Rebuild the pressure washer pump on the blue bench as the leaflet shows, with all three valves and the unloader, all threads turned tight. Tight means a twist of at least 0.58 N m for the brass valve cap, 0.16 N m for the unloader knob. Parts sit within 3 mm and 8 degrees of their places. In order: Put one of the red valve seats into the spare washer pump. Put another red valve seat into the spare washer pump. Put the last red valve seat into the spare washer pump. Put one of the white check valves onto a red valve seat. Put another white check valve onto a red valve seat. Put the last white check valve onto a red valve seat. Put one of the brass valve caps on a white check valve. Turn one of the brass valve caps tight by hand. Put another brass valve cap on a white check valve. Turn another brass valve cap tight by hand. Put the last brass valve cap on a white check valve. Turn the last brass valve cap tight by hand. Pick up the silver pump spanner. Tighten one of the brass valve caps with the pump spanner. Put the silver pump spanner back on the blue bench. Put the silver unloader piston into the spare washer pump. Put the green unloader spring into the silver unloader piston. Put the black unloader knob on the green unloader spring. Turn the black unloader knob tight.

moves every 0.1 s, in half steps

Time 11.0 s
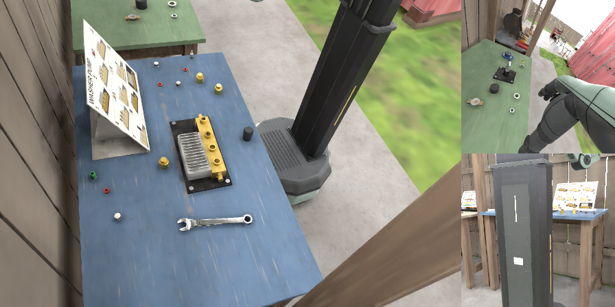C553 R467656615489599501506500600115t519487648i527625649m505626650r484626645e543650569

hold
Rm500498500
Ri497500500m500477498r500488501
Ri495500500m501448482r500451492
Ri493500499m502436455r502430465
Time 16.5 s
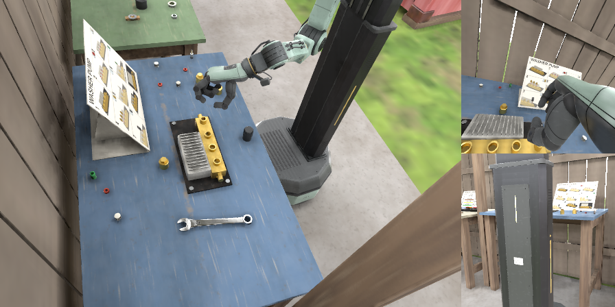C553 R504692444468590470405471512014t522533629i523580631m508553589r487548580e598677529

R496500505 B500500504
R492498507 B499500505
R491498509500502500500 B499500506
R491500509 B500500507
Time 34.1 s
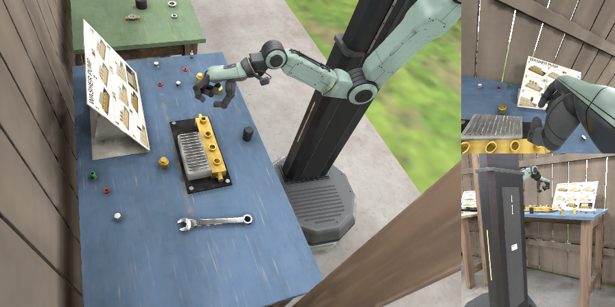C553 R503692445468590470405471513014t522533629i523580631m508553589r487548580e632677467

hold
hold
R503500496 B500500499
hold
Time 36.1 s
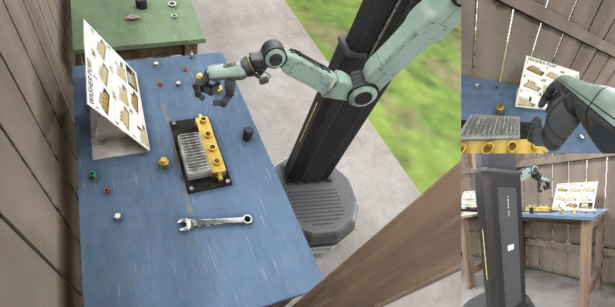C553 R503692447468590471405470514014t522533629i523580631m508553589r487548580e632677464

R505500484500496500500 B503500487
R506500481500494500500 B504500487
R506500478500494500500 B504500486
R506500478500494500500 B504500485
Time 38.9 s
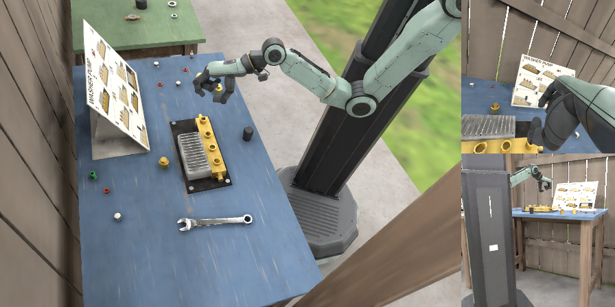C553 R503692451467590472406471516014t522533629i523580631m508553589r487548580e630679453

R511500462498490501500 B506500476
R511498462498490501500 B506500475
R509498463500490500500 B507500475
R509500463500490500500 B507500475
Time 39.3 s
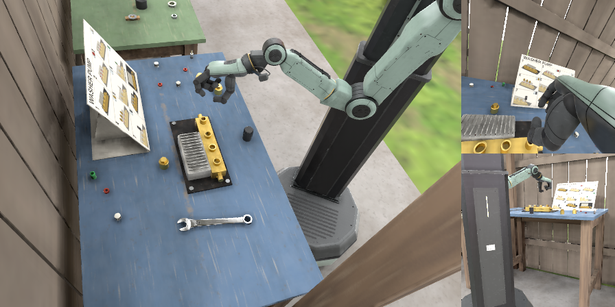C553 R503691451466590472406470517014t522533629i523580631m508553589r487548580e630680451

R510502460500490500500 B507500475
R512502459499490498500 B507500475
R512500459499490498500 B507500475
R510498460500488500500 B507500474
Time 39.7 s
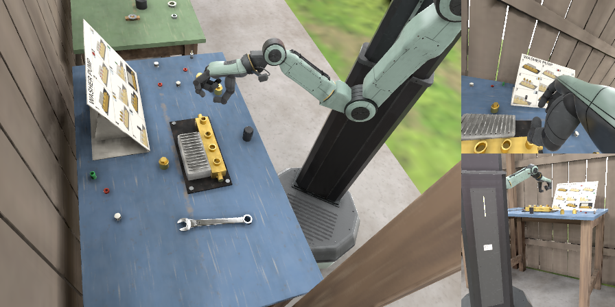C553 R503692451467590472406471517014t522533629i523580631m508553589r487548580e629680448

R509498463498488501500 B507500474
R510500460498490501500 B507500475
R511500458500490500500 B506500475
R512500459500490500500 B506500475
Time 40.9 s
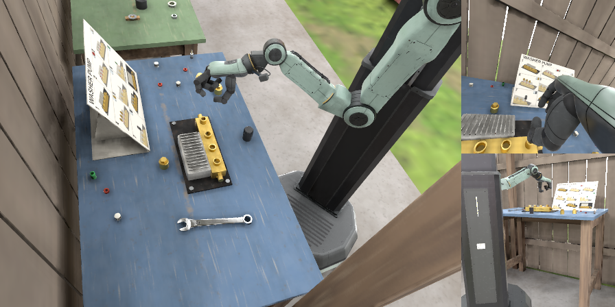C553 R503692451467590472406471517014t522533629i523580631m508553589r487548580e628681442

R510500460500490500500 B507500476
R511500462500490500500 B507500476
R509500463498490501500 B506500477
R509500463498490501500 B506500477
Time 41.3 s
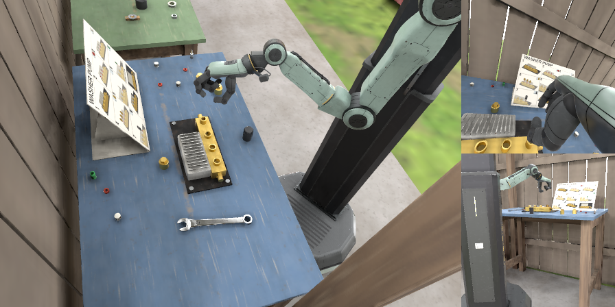C553 R503692451467590472406470517014t522533629i523580631m508553589r487548580e627681441

R509498463500490500500 B506500477
R509500463499490498500 B506500477
R509500463499490498500 B506500478
R509500463500492500500 B506500479
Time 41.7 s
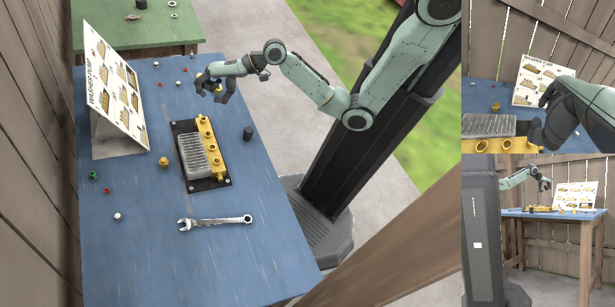C553 R503692451467590472406471516014t522533629i523580631m508553589r487548580e626681439

R510500465500492500500 B506500479
R510500465498490501500 B506500479
R508500468498490501500 B506500479
R507500467500492500500 B505500480
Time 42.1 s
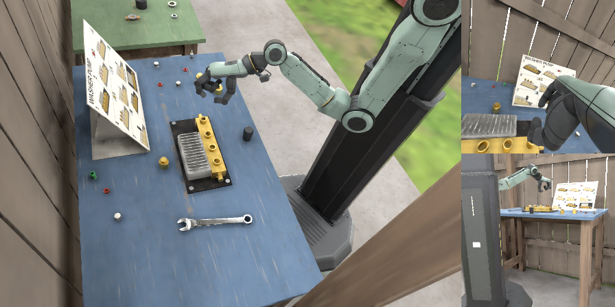C553 R503692450467590472406470516014t522533629i523580631m508553589r487548580e626681438

R509500466500492500500 B505500480
R509500467500492500500 B505500481
R508500468500492500500 B505500481
R506500469500492500500 B505500482
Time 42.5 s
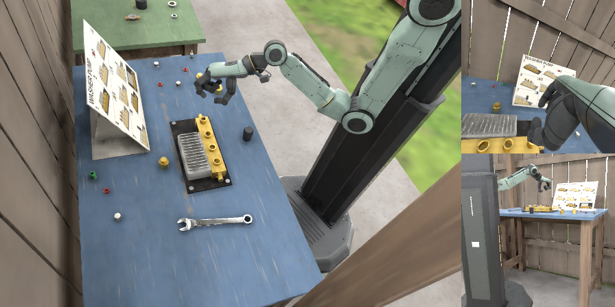C553 R503692450467590472406470516014t522533629i523580631m508553589r487548580e626682436

R507498471498492501500 B505500482
R509498470497492499500 B505500483
R507500471499492498500 B505500483
R507502471500492500500 B505500484
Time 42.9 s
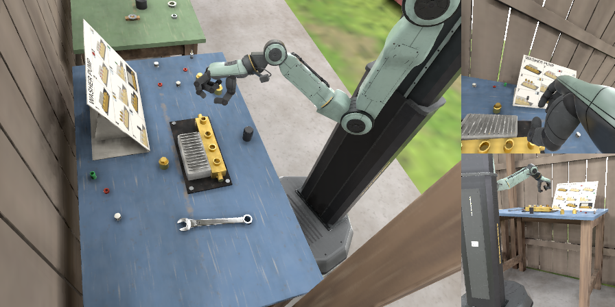C553 R503692450467590471406471516014t522533629i523580631m508553589r487548580e625682435

R507500471500494500500 B504500484
R506500474500494500500 B504500485
R507500476498494501500 B504500486
R507500476498494501500 B504500486
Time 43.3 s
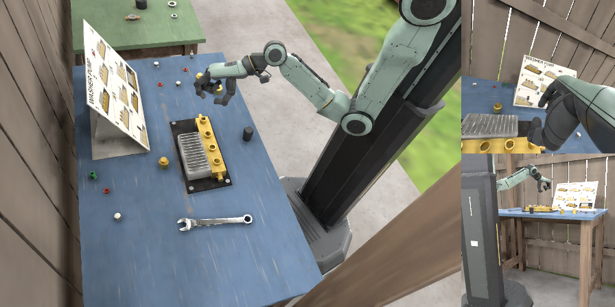C553 R503692449467590471406470516014t522533629i523580631m508553589r487548580e625682434

R505500477500494500500 B503500487
R505500479500494500500 B503500487
R505500479500494500500 B503500488
R505500479500494500500 B504500489
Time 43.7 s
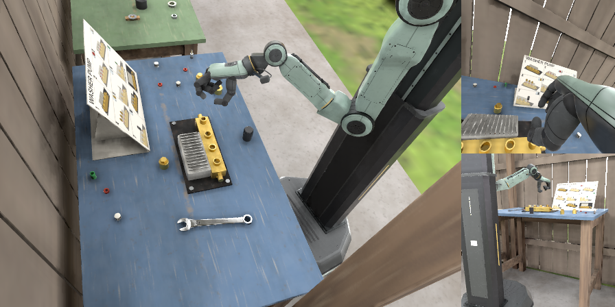C553 R503692449467590471406470515014t522533629i523580631m508553589r487548580e625681433

R505500479500494500500 B503500490
R504500482 B503500490
R505498484500496500500 B503500490
R505498484500496500500 B502500491
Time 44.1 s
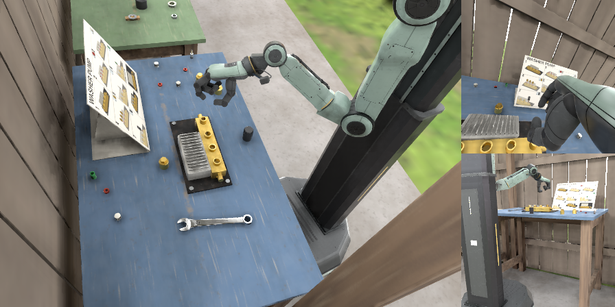C553 R503692448467590471406470515014t522533629i523580631m508553589r487548580e625681433

R503500485499496498500 B502500492
R503500485499496498500 B502500493
R501500486500496500500 B502500493
R502502487 B502500494
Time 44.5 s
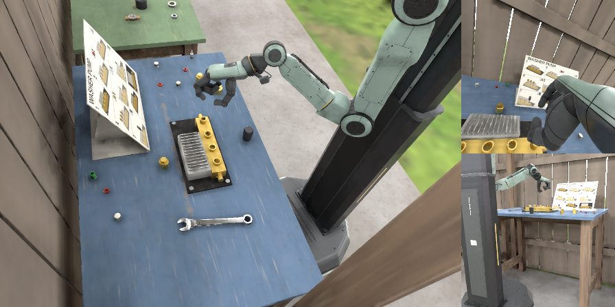C553 R503692447468590471405471514014t522533629i523580631m508553589r487548580e624681433

R503500489498498501500 B501500495
R503500489498496501500 B501500496
R502500492 B501500496
R501500493500498500500 B501500497
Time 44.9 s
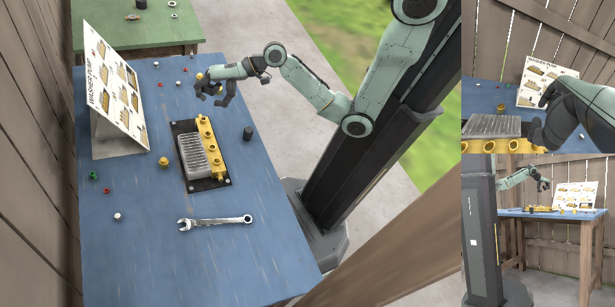C553 R503692447468590471405470514014t522533629i523580631m508553589r487548580e625681432

R499500494 B501500498
R502500495 B501500498
R502500495500498500500
hold
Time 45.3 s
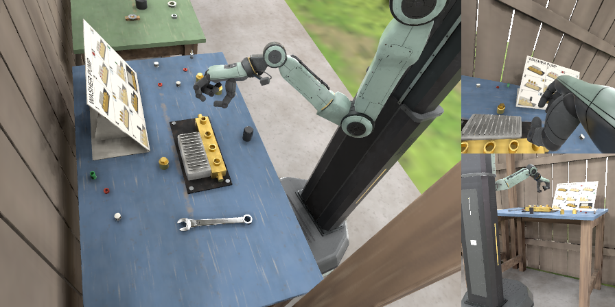C553 R503692446468590471405470513014t522533629i523580631m508553589r487548580e625681432

R500498496
hold
hold
hold
hold
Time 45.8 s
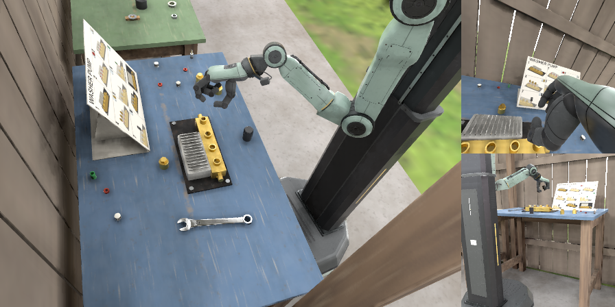C553 R503692446468590470405470513014t522533629i523580631m508553589r487548580e625681432

R500498500e496506502
Re495514503
Re493520504
Re490524503
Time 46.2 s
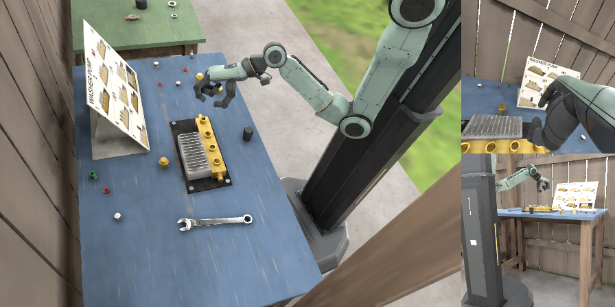C553 R503691445468590470405470513014t522533629i523580631m508553589r487548580e624684433

Re487528505
Re485532506
R500498500e482536508
Re478540510
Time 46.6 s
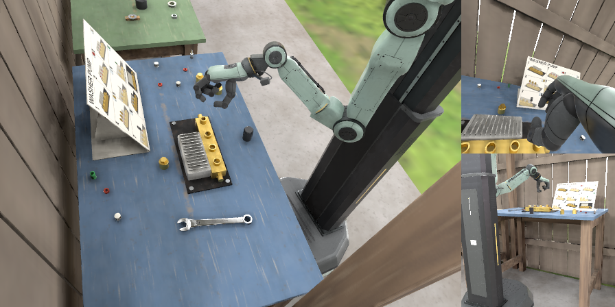C553 R503691445468590471405470513014t522533629i523580631m508553589r487548580e621691434

Re476542511
Re474542512
Re472542511
Re472540511
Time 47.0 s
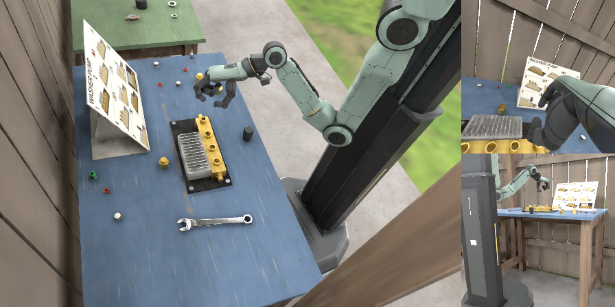C553 R503691445468590470405470513014t522533629i523580631m508553589r487548580e615700436

Re470538512
R500500500e470538512
Re468538513
Re468536513
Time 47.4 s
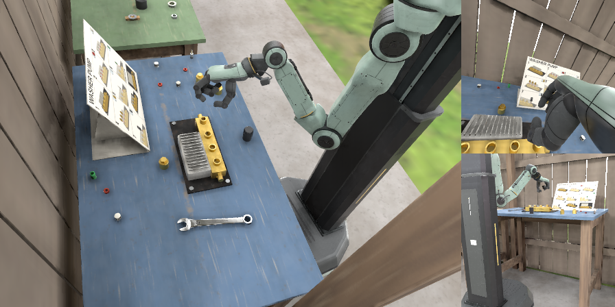C553 R503691445468590470405470513014t522533629i523580631m508553589r487548580e609708439

Re470530512
Re476524511
R500502500e480520509
Re485516506
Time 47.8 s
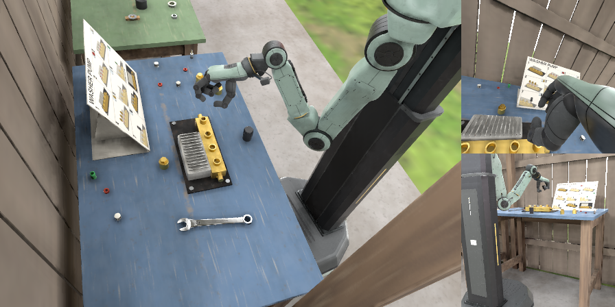C553 R503691445468590470405470513014t522533629i523580631m508553589r487548580e604714441

hold
hold
hold
hold
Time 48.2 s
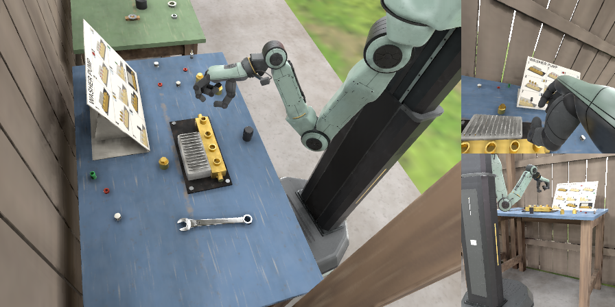C553 R503691446468590470405470513014t522533629i523580631m508553589r487548580e603715441

R487494498504498500500
R472486495508494502500
R457478492514490504500
R441472489518488504500
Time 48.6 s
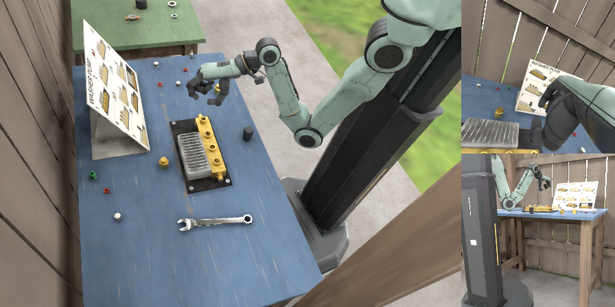C553 R496688444468592476405468505014t522533629i523580631m508553589r487548580e596714443

R424462487524484507500
R413456484528482510500
R408454482527480512500
R404454480527480512500
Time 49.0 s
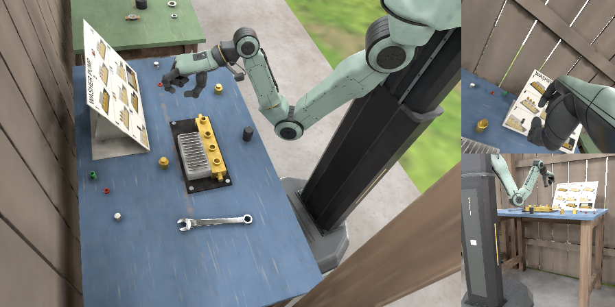C553 R477679441464593490408463485014t522533629i523580631m508553589r487548580e576707445

R402458476526480513500
R404468471522484515500
R412492457513494511500
R423518442503504505500
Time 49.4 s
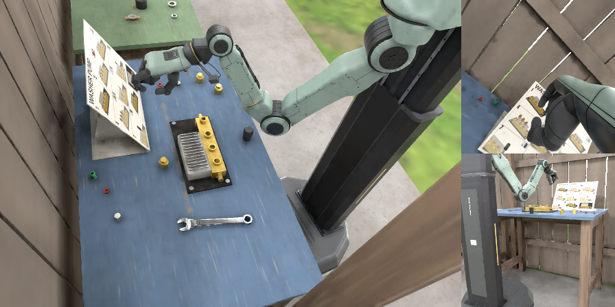C553 R458674435459591498413460472014t522533629i523580631m508553589r487548580e561699443

R436544430497514499500
R450562425496522493500
R456570424498524488500
R459572425497524486500
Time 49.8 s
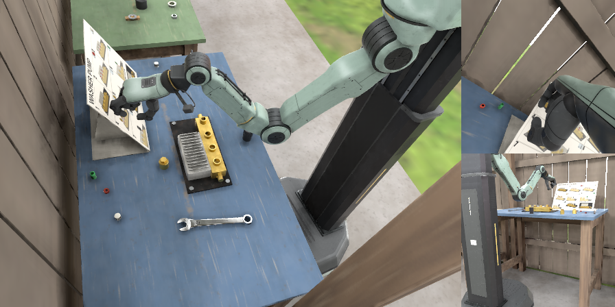C553 R445687418466594502407467487014t522533629i523580631m508553589r487548580e559698432

R460574426496524484500
R461576428498524483500
R462576427497524481500
R462574427495522482500
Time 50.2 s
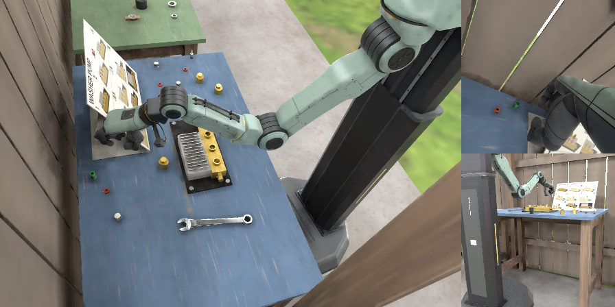C553 R438702404479598504402479502014t522533629i523580631m508553589r487548580e553693421

R464572435494522485500
R467568440495520487500
R471564447493518488500
R475560454494516489500
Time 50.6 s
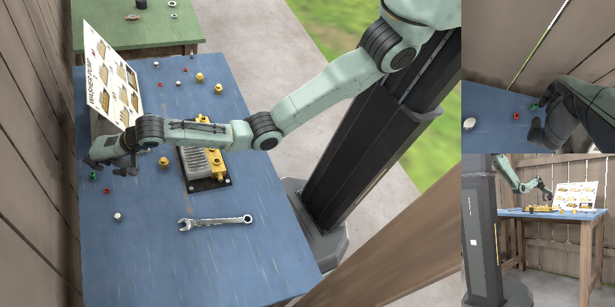C553 R430718389493600502402492519014t522533629i523580631m508553589r487548580e546684413

R483552468496510493500
R492542486
R499528498498502501500
R501512502
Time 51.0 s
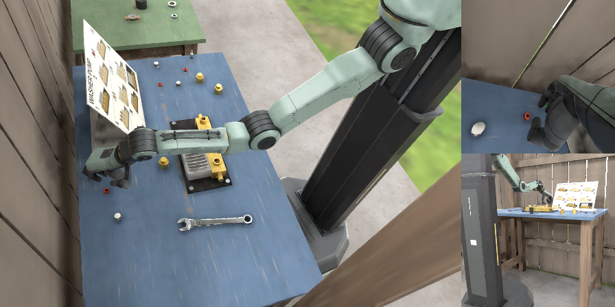C553 R428726386495600501403495522014t522533629i523580631m508553589r487548580e543679410

hold
hold
R496508497
R494516494
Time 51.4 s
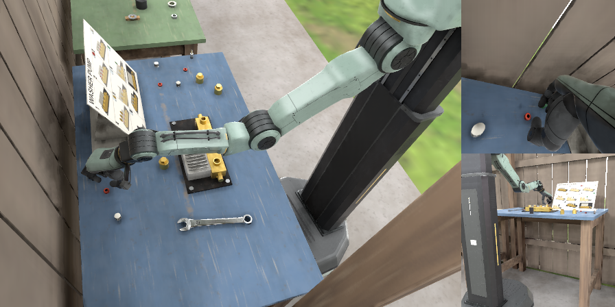C553 R428727386495600501403495522014t522533629i523580631m508553589r487548580e543679410

R493526492
R492536493
R493540495
R496536497
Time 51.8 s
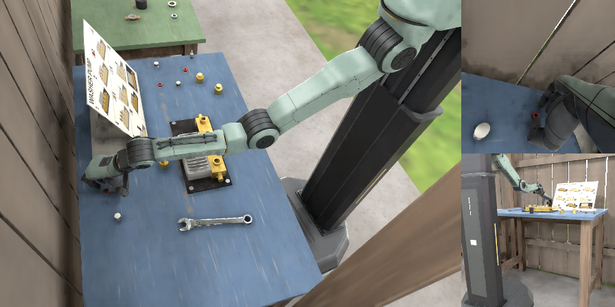C553 R426735384495600501403495522014t522533629i523580631m508553589r487548580e541677409

R498528501
R498520501499500503500t500502500i500498500
Rt500505500i501495500
R503506501
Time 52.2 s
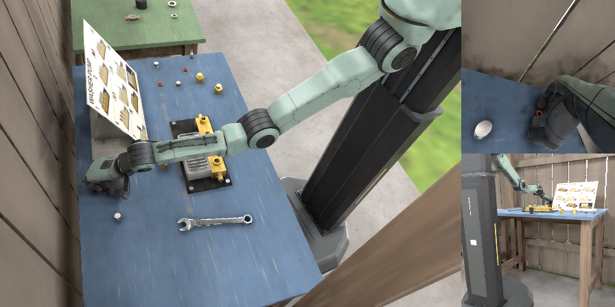C553 R426738384494600501403494522010t522536628i524576631m508553589r487548580e541677409

R501506502500498500500i501495500
Ri500495500
Rt500501500i500495500
Rt500502500i500495500
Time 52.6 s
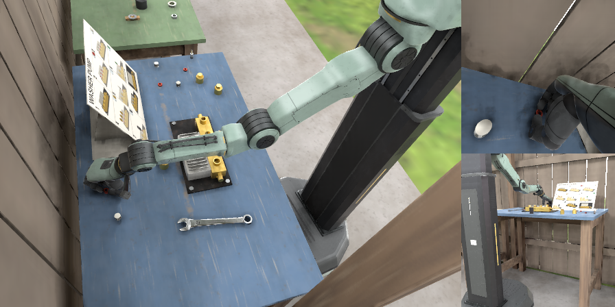C553 R426738384494600501403494522005t522538628i524571631m508553589r487548580e541677409

Rt500499500i500499499
R500506500502498499500t501502499i501497498m500500498r500500498
Rt500506497i501494496m500500496r500500496
Rt500507497i501493496
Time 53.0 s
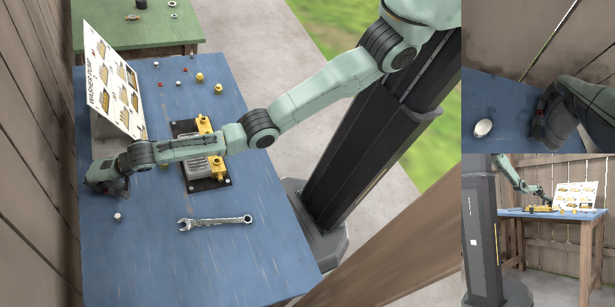C553 R426738384494600501402494521004t522538628i524570630m508553587r487548578e541677409

Rt501508498i502492497m500500496r500500496
Rm500500496r500500497
R503502501i501492497m500500496r500500497
R503494501t501508497m500500496r500501497
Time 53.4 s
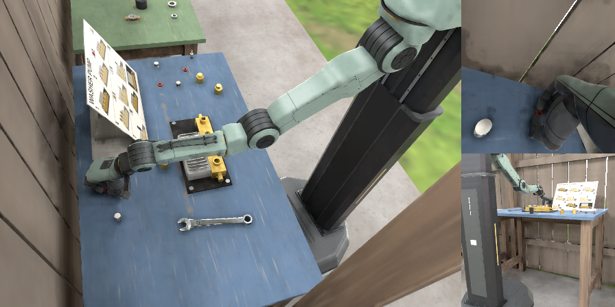C553 R426738384494600501402494521004t522539628i525570631m508553582r487548573e541677409

R503482501
R510460497496504502500m500500496r500501497
R521446493493510504500
R537444489489514506500i502492496m500501497r500501497
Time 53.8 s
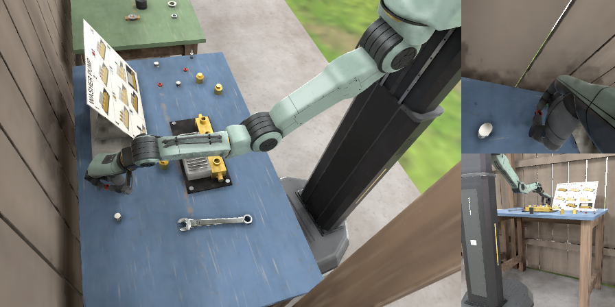C553 R429729383492600498404492526004t522539628i524570631m508553577r486550570e544681410

R547446486488518507500
R557446483486524508500
R566440480485528510500r500501499
R574440477483530511500
